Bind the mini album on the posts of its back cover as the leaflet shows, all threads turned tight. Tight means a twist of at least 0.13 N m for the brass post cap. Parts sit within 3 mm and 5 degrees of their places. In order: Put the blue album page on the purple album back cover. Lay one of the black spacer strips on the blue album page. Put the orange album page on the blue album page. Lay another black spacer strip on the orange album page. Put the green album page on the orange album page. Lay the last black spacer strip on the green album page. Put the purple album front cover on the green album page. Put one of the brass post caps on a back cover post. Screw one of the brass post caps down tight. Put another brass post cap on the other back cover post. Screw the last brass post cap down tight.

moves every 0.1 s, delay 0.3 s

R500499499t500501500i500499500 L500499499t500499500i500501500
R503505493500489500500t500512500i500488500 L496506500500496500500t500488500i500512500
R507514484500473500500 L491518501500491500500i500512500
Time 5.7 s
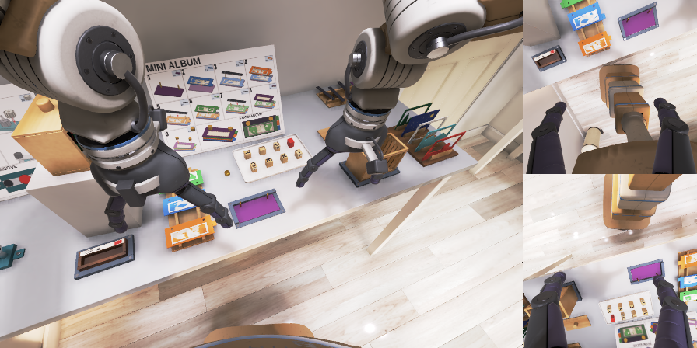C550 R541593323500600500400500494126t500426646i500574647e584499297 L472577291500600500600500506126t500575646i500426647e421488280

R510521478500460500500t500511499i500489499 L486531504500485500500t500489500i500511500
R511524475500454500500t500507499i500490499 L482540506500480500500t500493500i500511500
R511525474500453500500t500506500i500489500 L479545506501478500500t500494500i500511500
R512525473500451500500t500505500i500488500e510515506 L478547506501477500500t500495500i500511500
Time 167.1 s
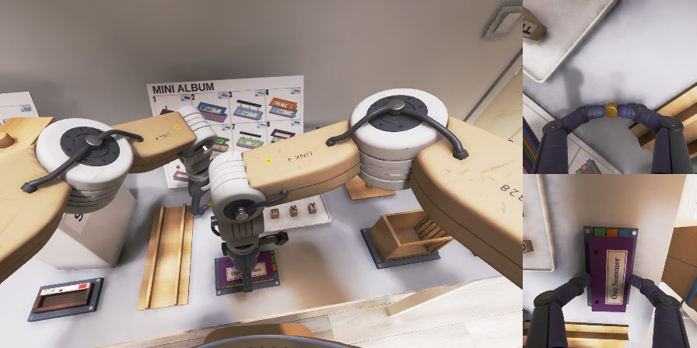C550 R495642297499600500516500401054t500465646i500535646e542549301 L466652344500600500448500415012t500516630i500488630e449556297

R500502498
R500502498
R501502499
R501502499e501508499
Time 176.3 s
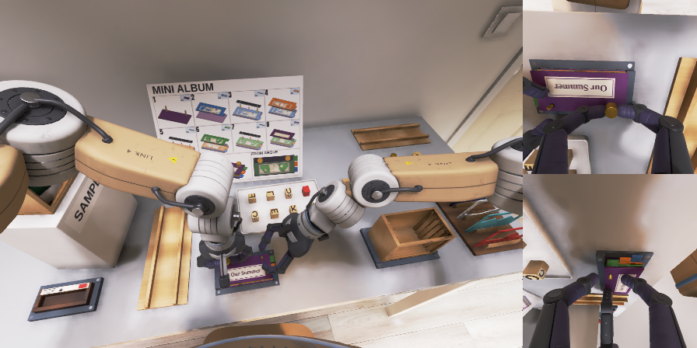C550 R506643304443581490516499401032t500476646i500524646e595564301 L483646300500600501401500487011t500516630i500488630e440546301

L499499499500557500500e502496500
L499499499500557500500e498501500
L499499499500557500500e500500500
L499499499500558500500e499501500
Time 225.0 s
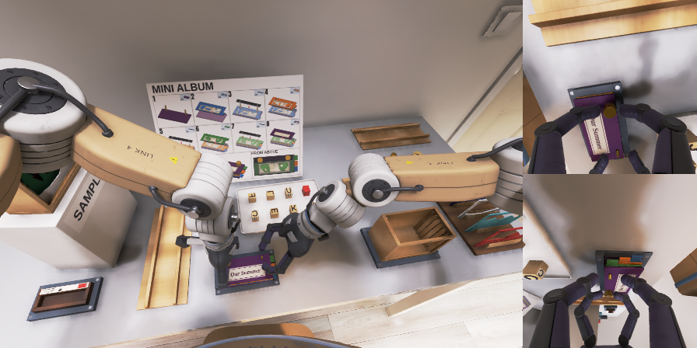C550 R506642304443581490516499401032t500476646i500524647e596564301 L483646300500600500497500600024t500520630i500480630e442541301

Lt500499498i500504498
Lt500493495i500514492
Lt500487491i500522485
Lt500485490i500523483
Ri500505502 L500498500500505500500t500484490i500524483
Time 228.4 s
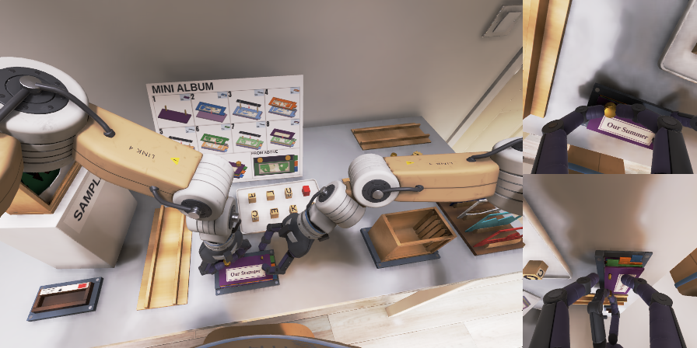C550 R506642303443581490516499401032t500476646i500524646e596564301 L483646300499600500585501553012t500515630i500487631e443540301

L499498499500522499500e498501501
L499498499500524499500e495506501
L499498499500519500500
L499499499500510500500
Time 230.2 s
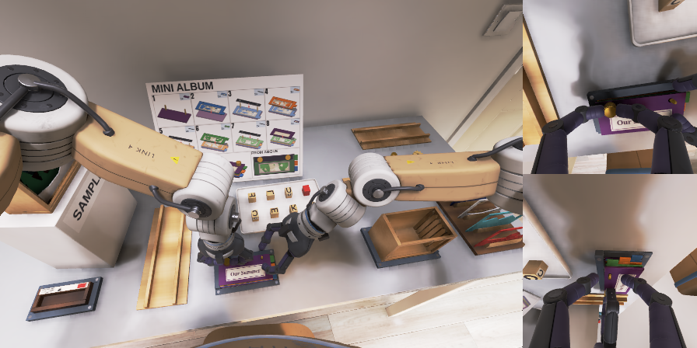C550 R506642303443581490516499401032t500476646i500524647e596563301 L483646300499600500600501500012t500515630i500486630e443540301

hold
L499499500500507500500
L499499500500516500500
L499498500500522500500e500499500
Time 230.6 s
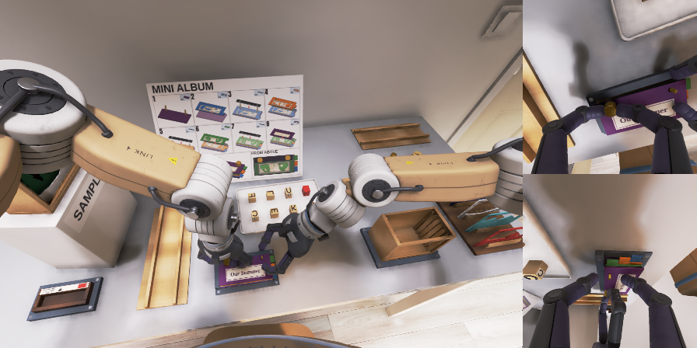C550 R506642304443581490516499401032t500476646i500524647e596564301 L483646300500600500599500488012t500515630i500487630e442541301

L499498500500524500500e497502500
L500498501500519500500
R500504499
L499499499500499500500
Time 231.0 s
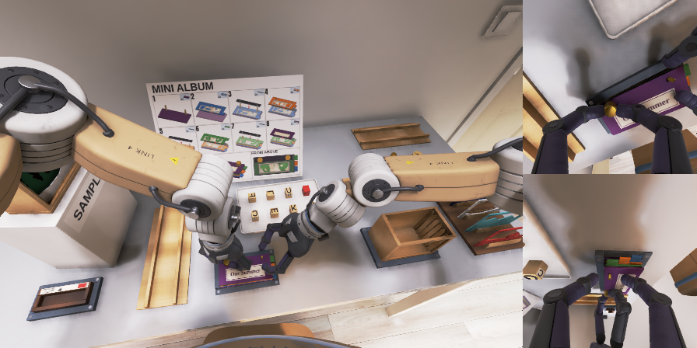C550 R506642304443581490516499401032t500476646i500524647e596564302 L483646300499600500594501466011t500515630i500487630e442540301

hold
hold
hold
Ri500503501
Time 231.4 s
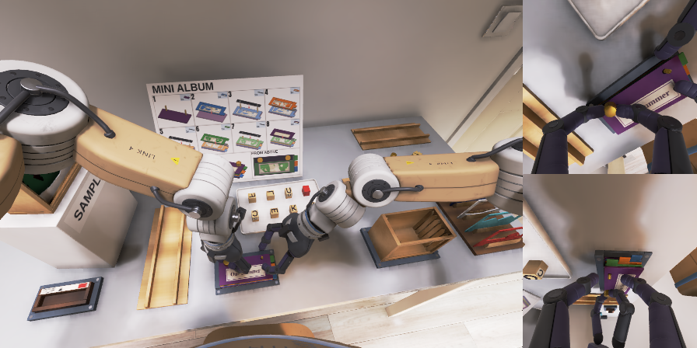C550 R506642304443581490516499401032t500476646i500524647e596564301 L483646300499600500590501457011t500515630i500487630e442541301

Lt500487492i500520487
Lt500495497i500509496
Lt500501500i500499500
Ri500503502 Lt500503500i500497500
Lt500505500i500495500
Lt500510500i500489500
Lt500511500i500491500
Lt500509500
Lt500506500
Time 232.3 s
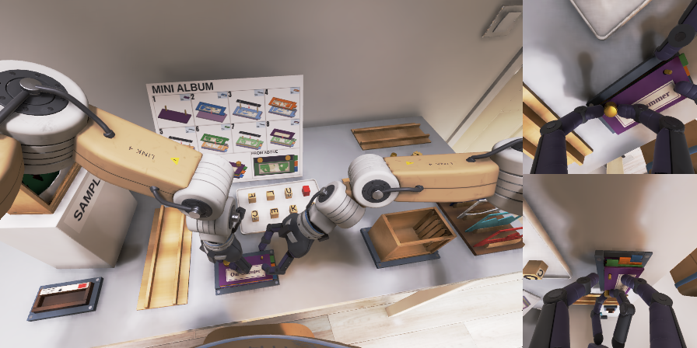C550 R506642303443581490516499401032t500476646i500524646e596564301 L483646300499600499590501457017t500518630i500484631e442541301

Lt500503501
Lt500501501
Lt500501500
R501502499 L500498499t500496500i500501500
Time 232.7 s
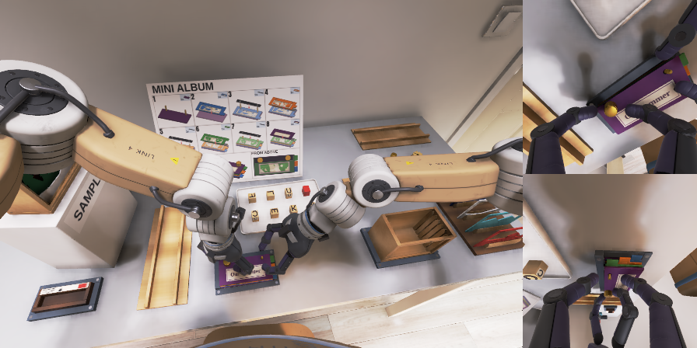C550 R506642303443581490516499401032t500476646i500524646e596564301 L482646300499600499590501457037t500529630i500476631e442541301

R503492499 L499488499t500490497i500511495
R507480499502501497500 L498475499t500485495i500518491
R518471499502502492500i500501500 L489470498i500515493
R531471499502503486500i500498499 L477472498t500504503i500492504
R540473500502504482500 L461477498t500508504
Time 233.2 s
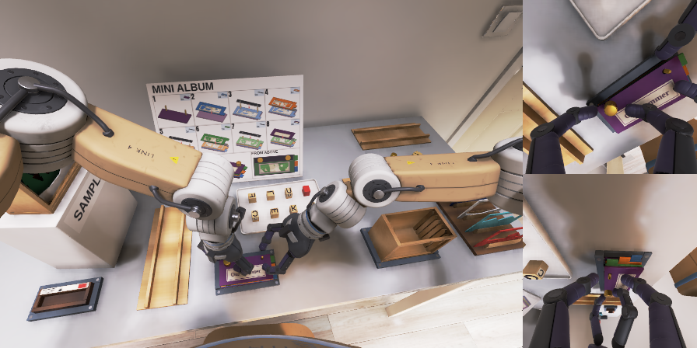C550 R507642303443582490516499401033t500476646i500525648e596563301 L483645300499600499590501457032t500526630i500478630e442540301

R542474500502504480500i500498499 L450482498500500499500
R543475501501504480500 L446486498
R543474500501505480500e495462505 L448486498
R544474500501505480500e494457503 L459489498i500499500
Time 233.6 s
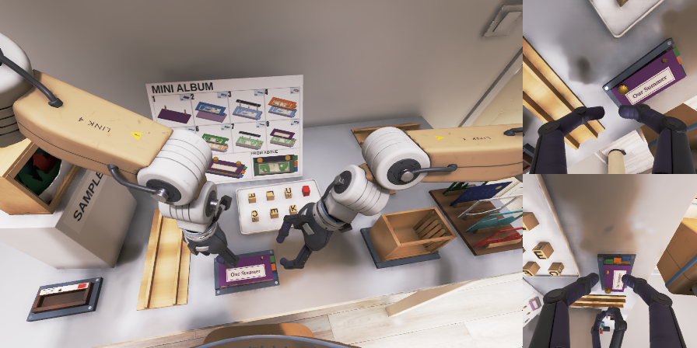C550 R518631303457590495511500401033t500476646i500525647e599552303 L474634299499600500590501457023t500522629i500482629e432531301

R544475500502504480500e490451501 L473492498500500500500
R535481500501503484500e489457499 L485496498
R524486500500503488500e489468499 L492497499
R515491500500502493500e490479498 L496498499
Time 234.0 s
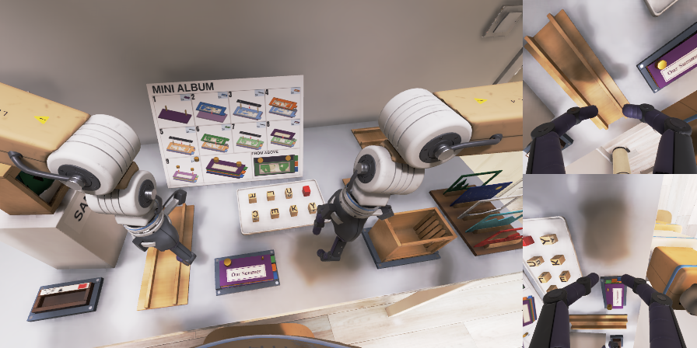C550 R537621304482598500505500400032t500476646i500524647e600536305 L454629299501600500590500457032t500525630i500477631e411525296

R508494499500501496500e494485498
R504497498500500498500e496493499
R501498499
hold
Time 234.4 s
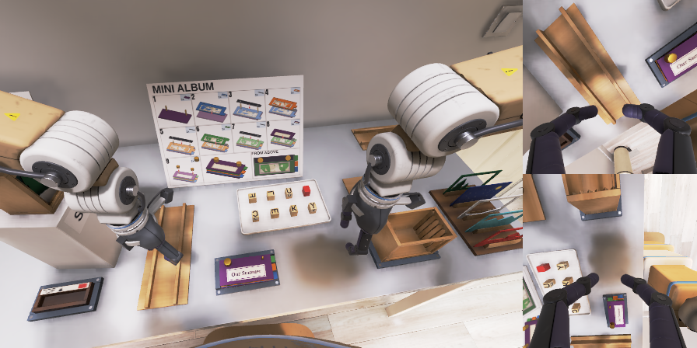C550 R548615305499600501501501400032t500476646i500524647e597522304 L449628299501600500590499457032t500525630i500476631e407524295

hold
hold
hold
Rt500498501i500502501
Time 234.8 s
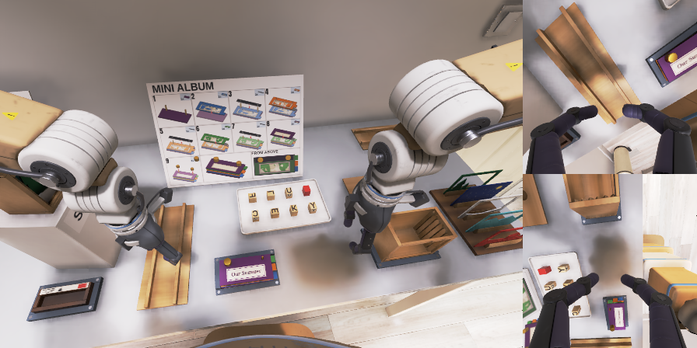C550 R549614305501600501501501400032t500476646i500524647e596520304 L449627299500600500590500457032t500525630i500476631e407524295

Rt500489503i500513503
Rt500470505i500530504
Rt500459501i500535502
Rt500463497i500533498
Rt500480496i500522496
Rt500491497i500515496
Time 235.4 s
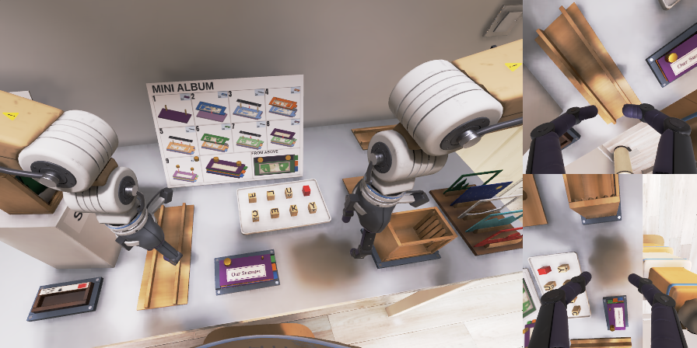C550 R549614305501600501501501400070t500456651i500543651e596520304 L449627299500600500590500457032t500525630i500476631e407524295

Rt500496498
Rt500497499
Rt500500499i500500499
Rt500513500i500489500
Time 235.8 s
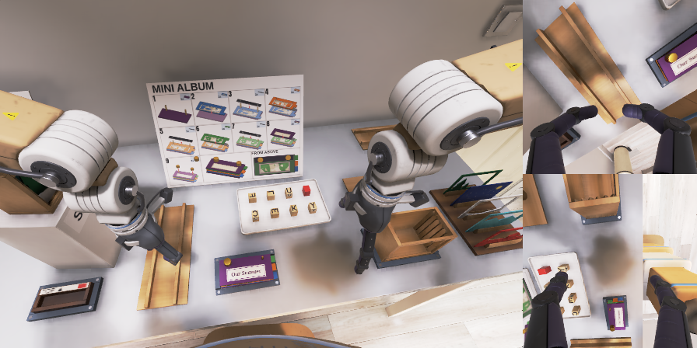C550 R549614305501600501501501400126t500428647i500571647e596520304 L449627299500600500590500457032t500525630i500476631e407524295

Rt500513500i500488500
Rt500511500i500489500
Rt500507500i500489500
Rt500505500i500489500
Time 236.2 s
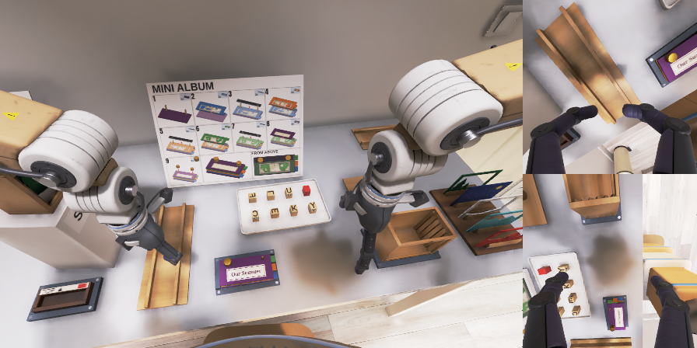C550 R549614305501600501501501400117t500433647i500567647e596520304 L449627299500600500590500457032t500525630i500476631e407524295

Rt500505500i500489500
Rt500505500i500489500
Rt500507500i500489495
Rt500508500i500489491
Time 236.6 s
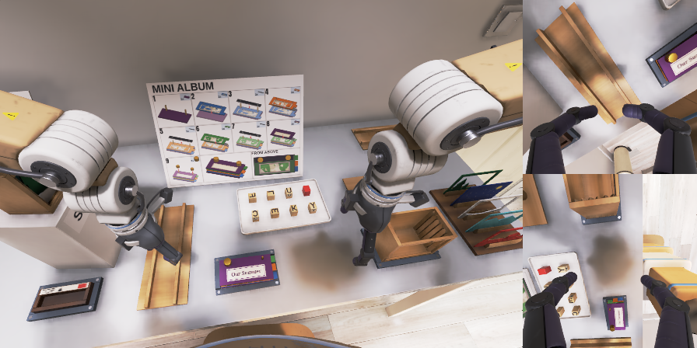C550 R549614305501600501501501400093t500443646i500553647e596520304 L449627299500600500590500457032t500525630i500476631e407524295

Rt500508499i500487484
Rt500508496i500489488
Rt500508493i500489492
Rt500508491i500495498
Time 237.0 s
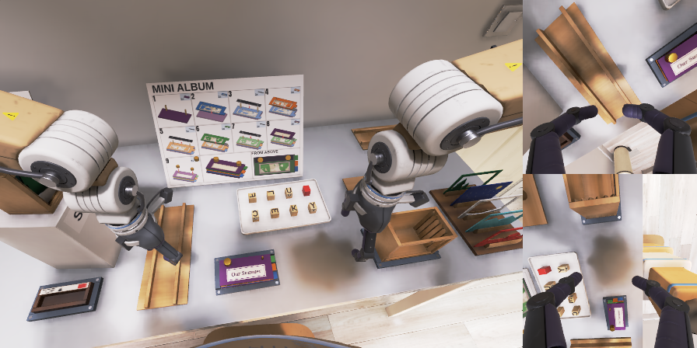C550 R549614305501600501501501400071t500451646i500538641e596520304 L449627299500600500590500457032t500525630i500476631e407524295

Rt500512487i500494499
Rt500511490
Rt500508494
Rt500505498i500499500
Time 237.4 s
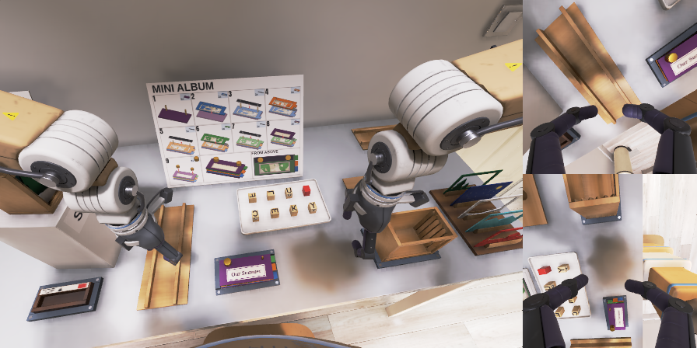C550 R549614305501600501501501400048t500462638i500527631e596520304 L449627299500600500590500457032t500525630i500476631e407524295

Rt500501501
Rt500495504i500496499
Rt500502500i500500501
Ri500501500
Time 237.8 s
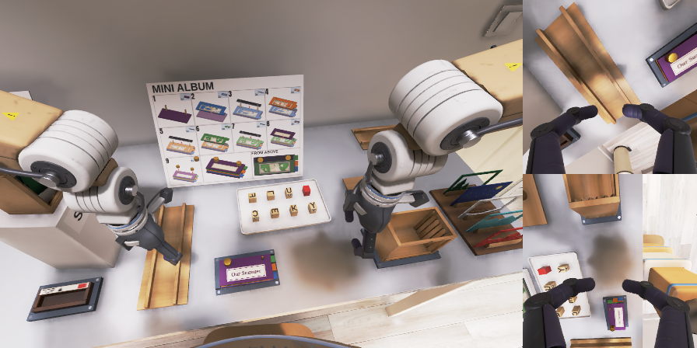C550 R549614305501600501501501400035t500473630i500524630e596520304 L449627299500600500590500457032t500525630i500476631e407524295

Ri500502500
Rt500502499i500501500
hold
hold
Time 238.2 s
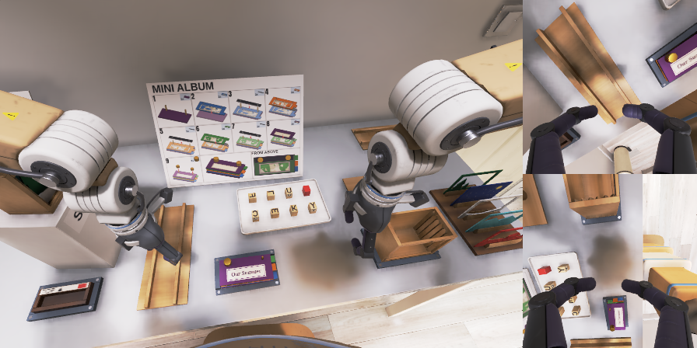C550 R549614305501600501501501400033t500474631i500524631e596520304 L449627299500600500590500457032t500525630i500476631e407524295

B499498503
B497491510
R501498498 L501498499 B495482519
B493474529
B491465538
B489458545
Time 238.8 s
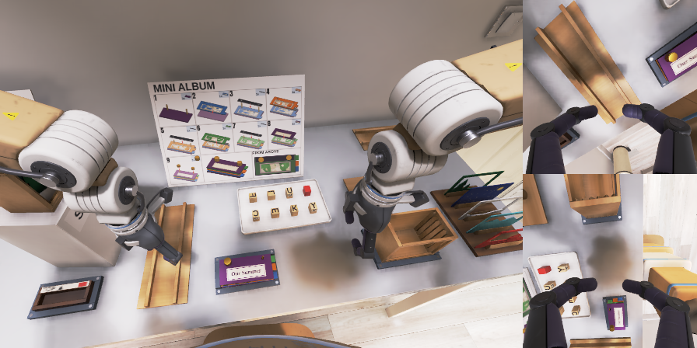C550 R550614305501600501501501400033t500475630i500524631e597520303 L450627299501600500590499457032t500525630i500476631e408524294

B487450554
B486446560
B486441564
B486439565
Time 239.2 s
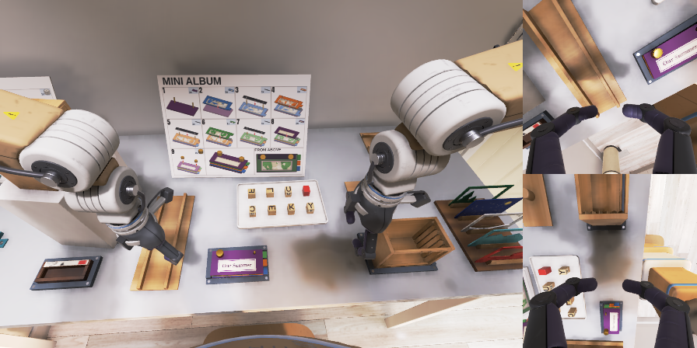C550 R550614305501600501501501400033t500475630i500524631e597519303 L450627299501600500590500457032t500525630i500476631e408524295

B485438567
B485439567
B485440565
B486443562
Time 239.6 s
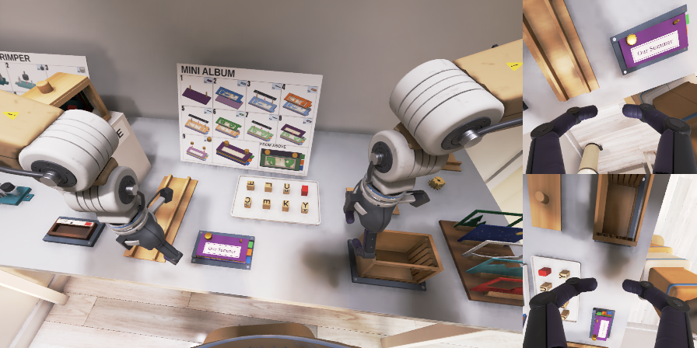C550 R549614305501600501501501400033t500475630i500524631e596519304 L449627299501600500590500457032t500525630i500476631e407524295

B487449556
B488453551
B490461542
B492469534
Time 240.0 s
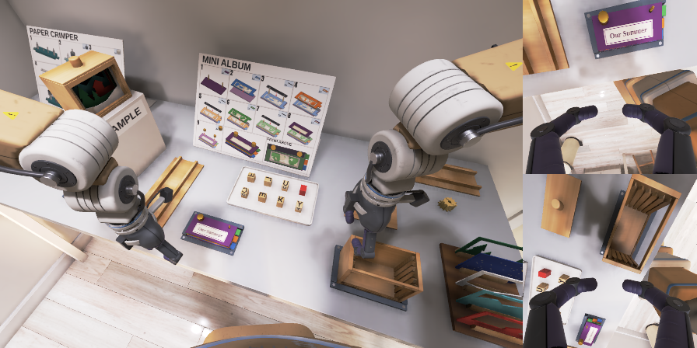C550 R549614305500600501501501400033t500475630i500524631e595520304 L449627299500600500590500457032t500525630i500476631e406524295

B494477525
B496487514
hold
hold
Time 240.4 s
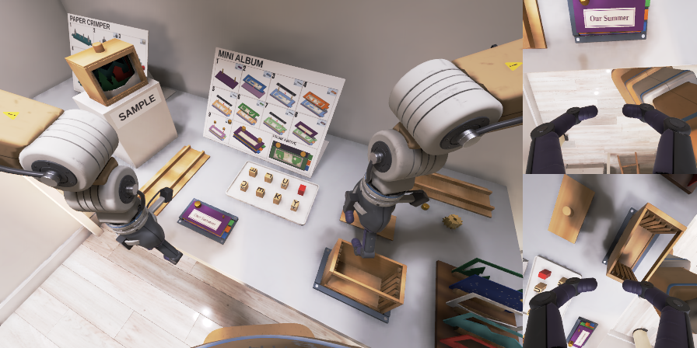C550 R549614305500600501501501400033t500475630i500524631e595520304 L449627299500600500590500457032t500525630i500476631e406524295

hold
hold
hold
hold
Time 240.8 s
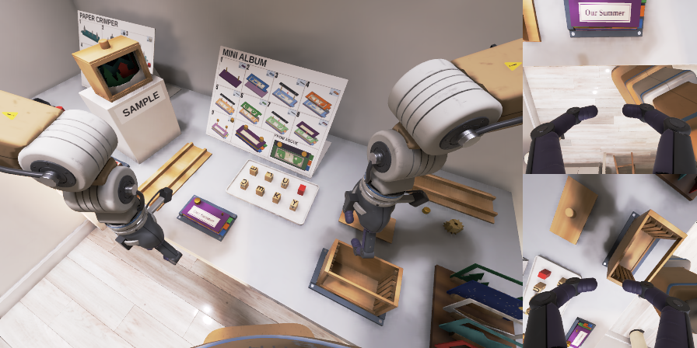C550 R549614305501600501501501400033t500475630i500524631e595519304 L449627299500600500590500457032t500525630i500476631e406524295

hold
hold
R513503505
R527507511
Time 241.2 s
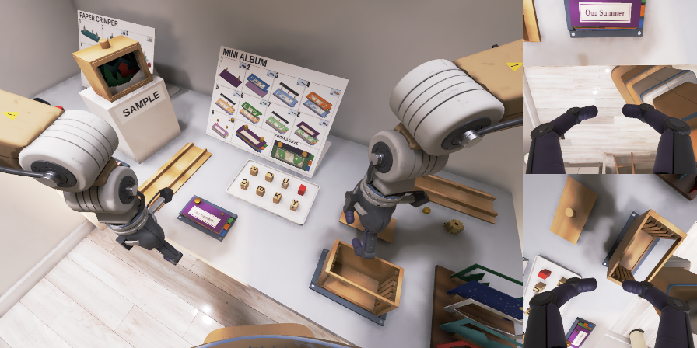C550 R549614305501600501501501400033t500475630i500524631e596519303 L449627299500600500590500457032t500525630i500476631e407524295

R540512517
R547514521
R550515523
R551515523500500500500
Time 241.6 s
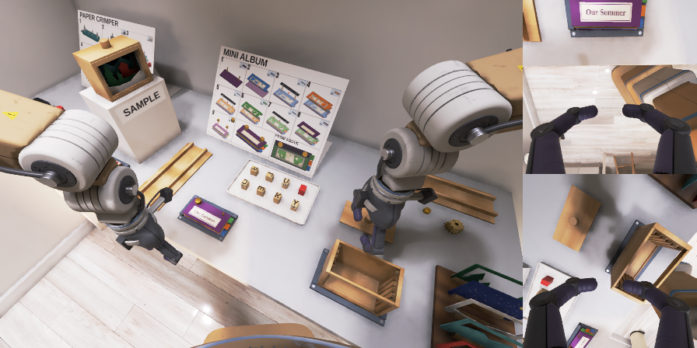C550 R557616308500600501501501400033t500475630i500524631e601521302 L449627299501600500590500457032t500525630i500476631e407524295

R550515522e525510484
R551515523e518508487
R550514524e515512489
R549514523e511515492
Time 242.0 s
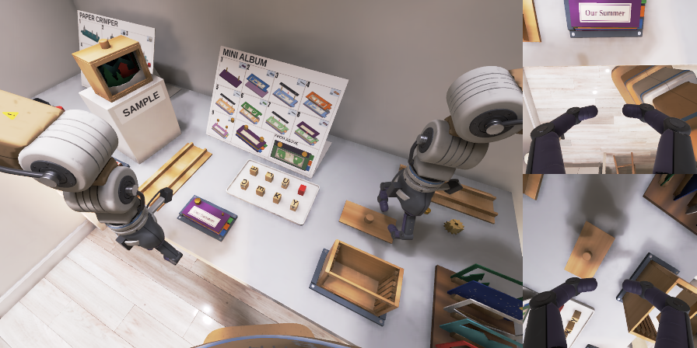C550 R577623318500600500501500400033t500475630i500524631e616527295 L449627299500600500590500457032t500525630i500476631e407524295

R550515522500501499500e507515496
R550516523
R547519522
R542523520
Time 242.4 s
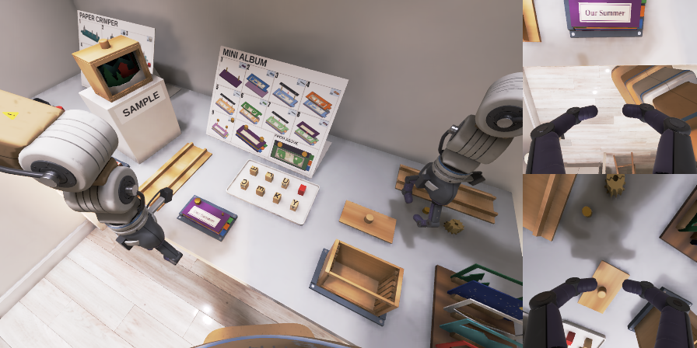C550 R598630328500600500501500400033t500475630i500524631e623531289 L449627299500600500590500457032t500525630i500476631e407524295

R528523514
R515520508
R505513504
R502507501501500500500
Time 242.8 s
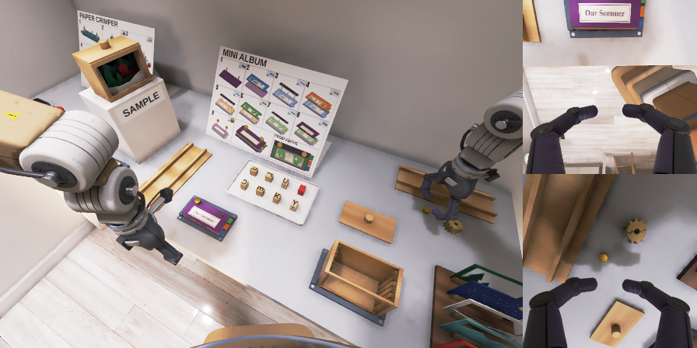C550 R617639337500600499500499400033t500475630i500524631e622538291 L449627299500600500590500457032t500525630i500476631e406524295

hold
hold
hold
hold
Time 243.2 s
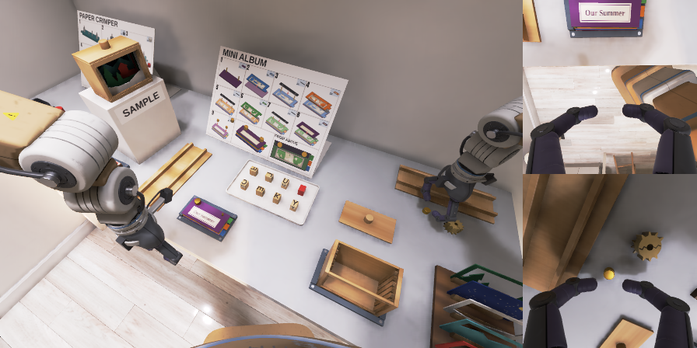C550 R620645339500600500500500400033t500475630i500524631e619543293 L449627299500600500590500457032t500525630i500476631e406524294

hold
hold
R498497498
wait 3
R500505499
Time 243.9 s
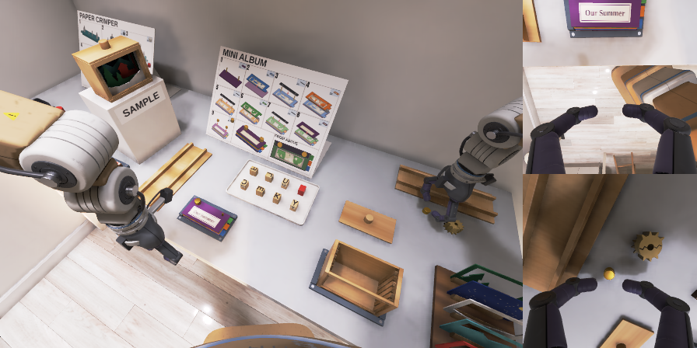C550 R620645339500600500500500400033t500475630i500524631e620543293 L449627299500600500590500457032t500525630i500476631e406524294

R500511499
R499512499
R499509498
R499505498
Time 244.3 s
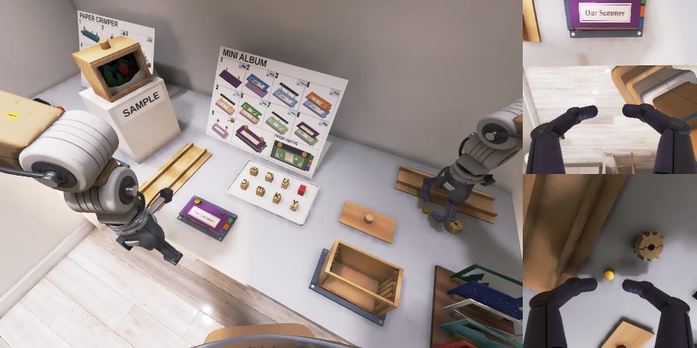C550 R620647339500600500500500400033t500475630i500524631e619543293 L449627299500600500590500457032t500525630i500476631e407524295

R499502499
hold
hold
R499498498
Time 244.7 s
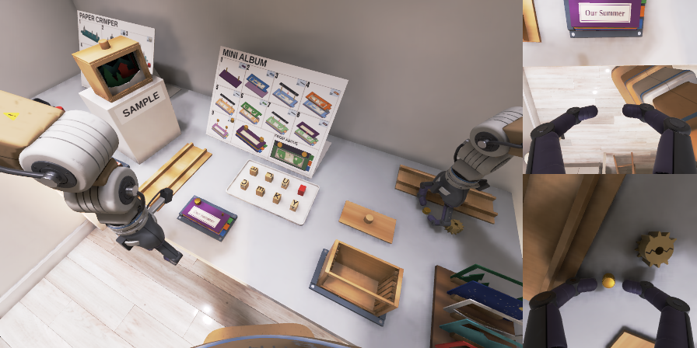C550 R620651338500600500500500400033t500475630i500524631e618547294 L449627299500600500590500457032t500525630i500476631e406524294

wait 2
R499499499
hold
R499500498
R499500498
R499500498
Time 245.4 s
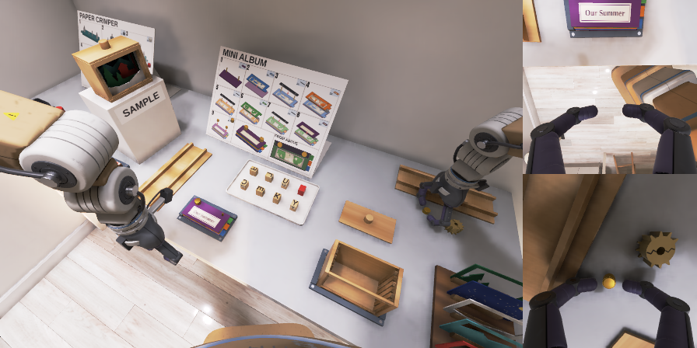C550 R620651339500600500500500400033t500475630i500524631e618547294 L449627299500600500590500457032t500525630i500476631e406524295

R499500499
R499500499
R499498498
hold
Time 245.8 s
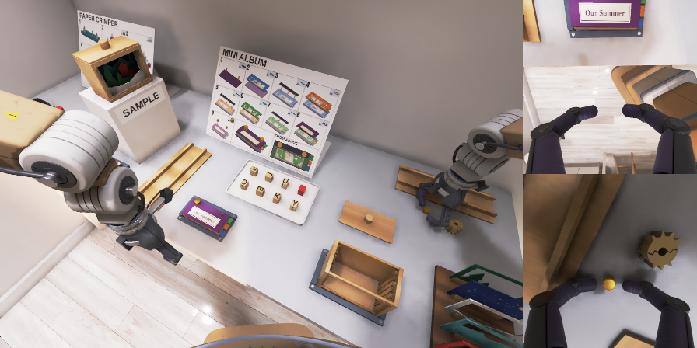C550 R620652339500600500500500400033t500475630i500524631e617548294 L449627299500600500590500457032t500525630i500476631e406524294

hold
hold
hold
hold
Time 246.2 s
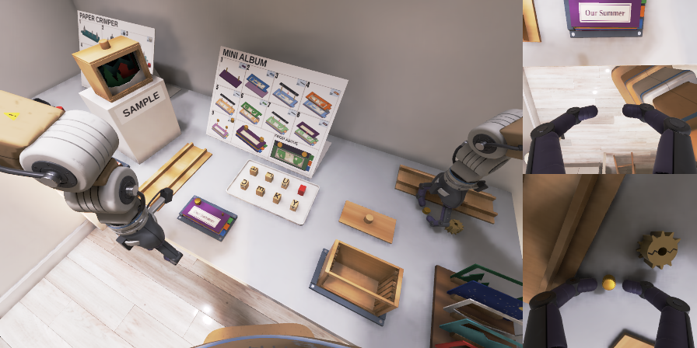C550 R620652339500600500500500400032t500475630i500524630e617548294 L449627299500600500590500457032t500525630i500476631e407524295

R500498499
Rt500504500i500495500
R500498498
Rt500504500i500495500
Rt500503500i500495500
Ri500495500
Rt500502500i500495500
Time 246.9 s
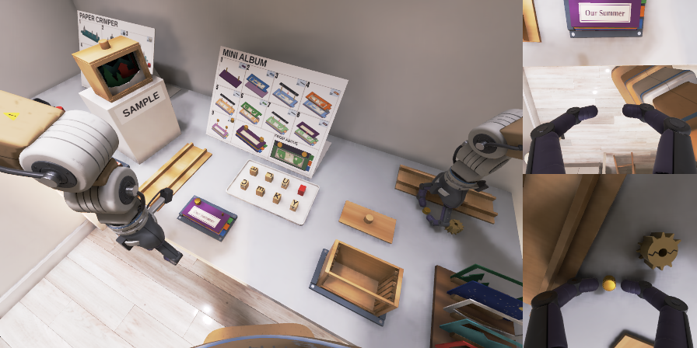C550 R620652339500600500500500400027t500478630i500521630e617548294 L449627299500600500590500457032t500525630i500476631e407524295

Rt500503500i500495500
Rt500504500i500495500
Rt500501500i500499500
Rt500500499i500497498
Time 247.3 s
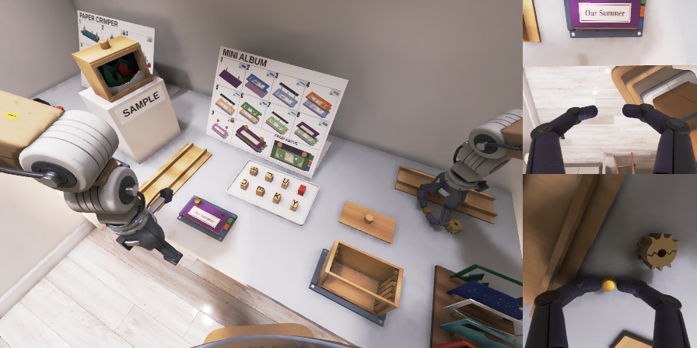C550 R620652339500600500500500400018t500481630i500516630e618548294 L449627299500600500590500457032t500525630i500476631e407524294

Rt500502498i500494497
R499498499t500504497i500492495
Ri500493496
Rt500506498i500493497
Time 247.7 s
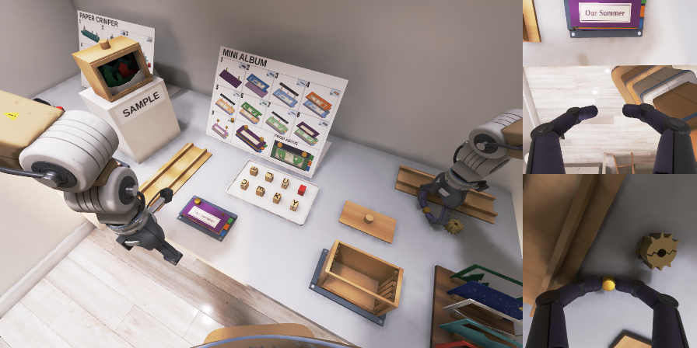C550 R620652339500600500500500400015t500482630i500514631e618548294 L449627299500600500590500457032t500525630i500476631e407524295

hold
hold
R499485498 L498484499
R499472498 L498470499
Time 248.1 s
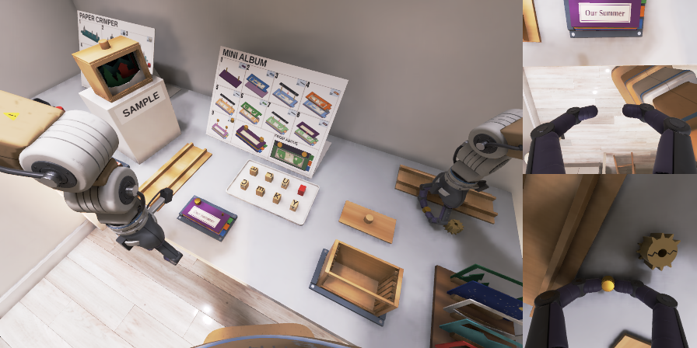C550 R620652339500600500500500400013t500483629i500512629e617548294 L449627299500600500590500457032t500525630i500476631e406524294

R498463498 L497466498
R495464496500498500500 L498474498
R482468491500489500500 L498483499
R468475485499480500500 L499490499
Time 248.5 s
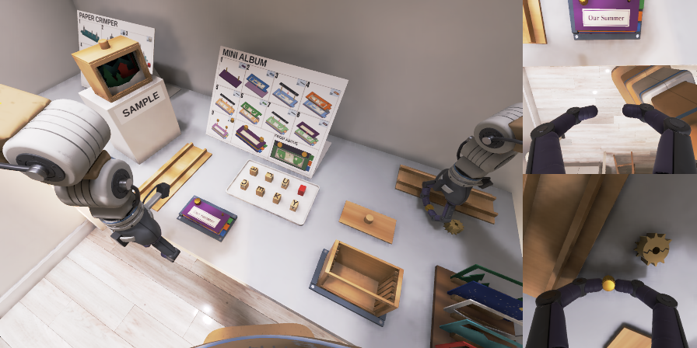C550 R620647338500600500500500400013t500483630i500513630e619544292 L449622299500600500590500457032t500525630i500476631e405520293

R457480480499473500500
R452482476499470500500
R450483475499469500500
R450484476499469500500 L499499499
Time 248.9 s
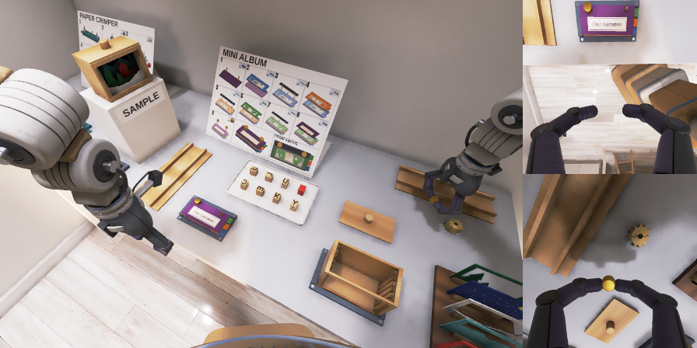C550 R614634336500600501514501401013t500483630i500513630e623535289 L448614299500600500590500457032t500525630i500476631e403514290

R450484476499468500500
R451484476499469501500
R451484476499469501500
R450484476499468500500
